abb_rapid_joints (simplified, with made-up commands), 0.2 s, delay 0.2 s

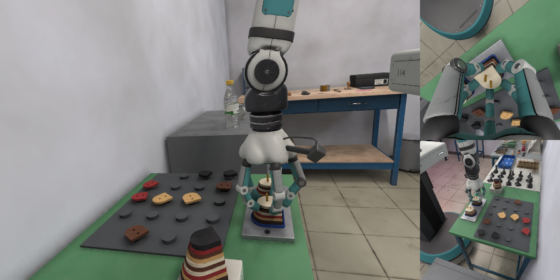R joints -6 35 133 -1 13 7, 419 36 49, 0 0 -100, 100 -1 0, 46, tips 0 -32 146, 29 -9 146, 18 25 146, -18 24 147, -29 -10 146. Torso joints 651. Base. Camera 417 496 303, 23 -94 -26, -97 -21 -9
MoveAbsJ [-5.8,34.9,132.5,-0.6,12.6,7.1], v10, fine, tool0;
g_MoveTo 45.6;
Set_thumb [0.0,-31.6,146.5];
Set_index [29.3,-9.1,146.1];
Set_middle [17.7,24.8,146.4];
Set_ring [-18.1,24.4,146.7];
Set_little [-29.1,-9.5,146.4];
Set_torso [651.3];
Set_base [0.0,0.0,0.0];

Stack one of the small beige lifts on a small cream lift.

MoveAbsJ [-5.7,34.8,132.4,-0.6,12.9,7.0], v10, fine, tool0;
g_MoveTo 52.0;
Set_thumb [0.0,-34.3,146.5];
Set_index [32.0,-10.1,146.0];
Set_middle [19.8,27.9,146.3];
Set_ring [-20.2,27.5,146.6];
Set_little [-32.9,-11.2,146.4];
Set_base [-0.1,0.0,0.0];
